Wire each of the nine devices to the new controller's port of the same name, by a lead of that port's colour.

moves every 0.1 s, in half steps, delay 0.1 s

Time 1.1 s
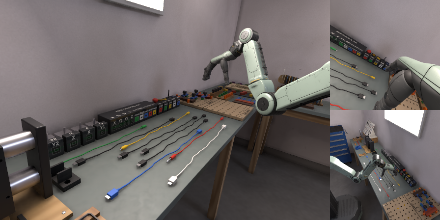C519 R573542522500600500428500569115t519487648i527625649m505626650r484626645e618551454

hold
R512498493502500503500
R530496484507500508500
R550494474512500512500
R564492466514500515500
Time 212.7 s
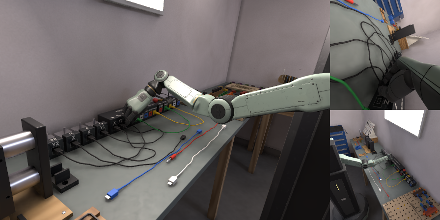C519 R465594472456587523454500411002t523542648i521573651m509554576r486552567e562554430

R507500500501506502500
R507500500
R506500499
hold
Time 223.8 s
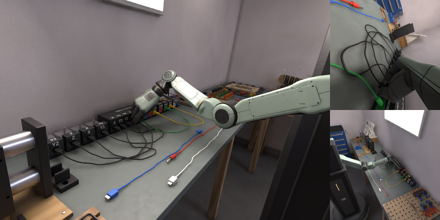C519 R473594478457587525449500414004t521539649i521571651m508554575r486552567e567560431

R503500501
R502498503
R500500504500502500500t502518495i503482494
R500500504500504500500t502515496i503484495
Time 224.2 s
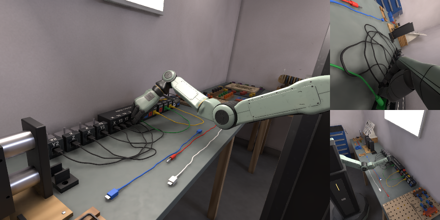C519 R473594478457587525448500414004t520540649i521572651m508554575r486552567e567560431

R498500504501504502500t502518494i503482493
R495500503501506502500t502520493i503480492
R495500503t502522492i503478492
R495502503502504499500t503524492i504476491
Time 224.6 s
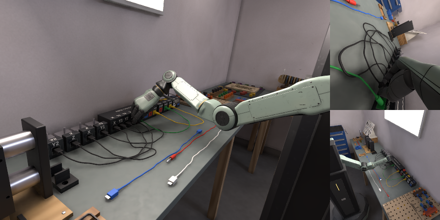C519 R473594478458587527446499416004t520540649i522572651m508554575r486552567e568561430

R496502505
Ri503475491
R497502502
hold
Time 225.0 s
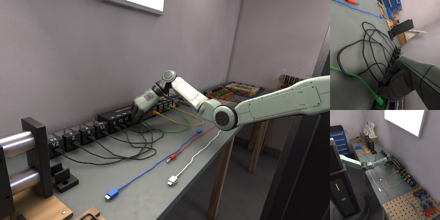C519 R473594478458587528445500417003t521540649i524572651m508554575r486552567e568561430

hold
R492502507500498500500t502527490i503471488
R489504509500496500500t503535485i505464483
R486504511500496500500t503536484i504463482
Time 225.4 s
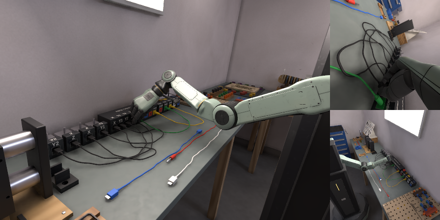C519 R472594478458587527446500416003t522540649i524572651m508554575r486552567e567560431

R484504512500496500500i505463482
R483502515501496502500
R482504516501496502500t501535485i506462482
R485506514
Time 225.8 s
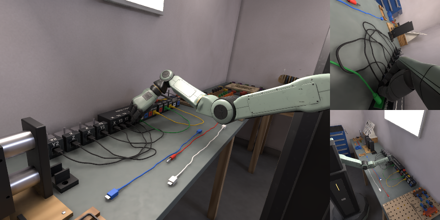C519 R470594479457587525449499414002t523541649i521572651m508554575r486552567e565556433

R489504513
hold
hold
R494504509503504501500
R499502505503506501500
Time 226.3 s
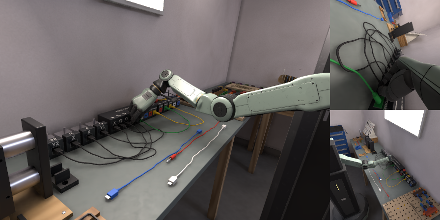C519 R470594479457587524450499413002t524541649i522572651m508554575r486552567e565554433

R503502501501508502500
R506500499501508502500
R506500499
hold
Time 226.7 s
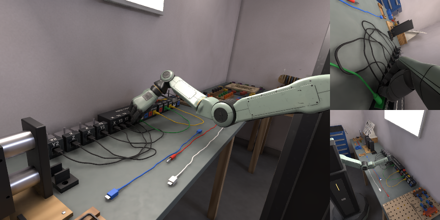C519 R471594479458587527446500416002t521541649i521572651m508554575r486552567e566559431

R504498500
hold
Rt503527490i505470488
Rt501509497i502489497
R504496500t500499500i499500500
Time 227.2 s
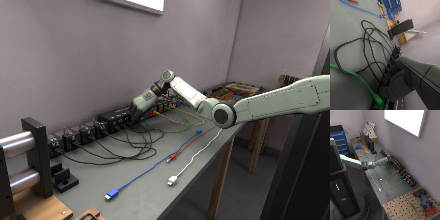C519 R471594479458587527445500416003t521541649i522573651m508554575r486552567e567559431

Ri499500500
R504492500i499500500
R509472492t500499500i500500499
R515456482t500497500i500501499
